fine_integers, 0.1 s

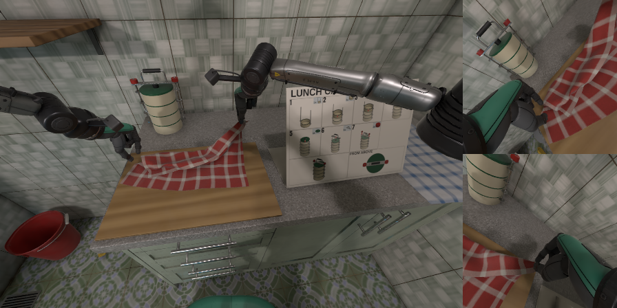R 597 -31 1060, 0 0 -100, 99 14 0, 0, tips 15 40 123, 17 54 124, 7 45 63, -10 43 56, -22 42 51. L 489 302 1003, -3 -2 -100, -99 16 3, 9, tips 14 -30 124, 16 -64 126, 6 -44 74, -10 -40 66, -21 -39 59. Base. Head 0 40. Camera 114 0 1364, 72 0 -69, 0 -100 0
59670,-3091,106049,-20597,-23707,64,0,1508,3988,12301,1659,5371,12412,674,4455,6316,-1003,4292,5582,-2169,4166,5072,48875,30208,100335,20191,-23604,-162,937,1380,-2957,12379,1585,-6422,12575,622,-4365,7400,-1000,-4004,6576,-2127,-3896,5930,0,0,0,11,6994

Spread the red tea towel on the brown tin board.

59668,-3058,106054,-20599,-23706,66,0,2048,7285,10464,2353,2193,10477,670,4461,6314,-1019,4315,5548,-2130,4165,5074,47820,29384,99618,21257,-22548,-213,1695,1454,-2602,12428,1528,-6792,12561,620,-4313,7344,-1011,-4077,6490,-2166,-3890,5930,-5,-5,-3,19,6995
